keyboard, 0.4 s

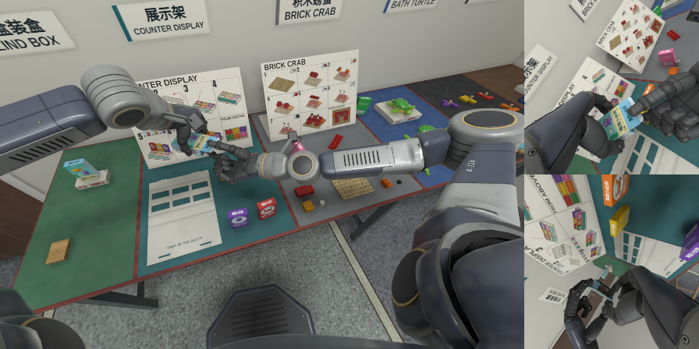R -127 364 348, -88 -39 26, -36 92 13, 10, tips 15 29 125, 15 64 126, 6 44 75, -10 40 66, -22 39 60. L -177 372 379, -6 100 6, -28 4 -96, 51, tips 15 -13 124, 23 -80 125, 6 -80 126, -10 -43 56, -22 -42 51. Base. Camera 613, 0 81 59, 100 0 0

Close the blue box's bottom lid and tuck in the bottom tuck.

R> d5 w4 x1 L> x15
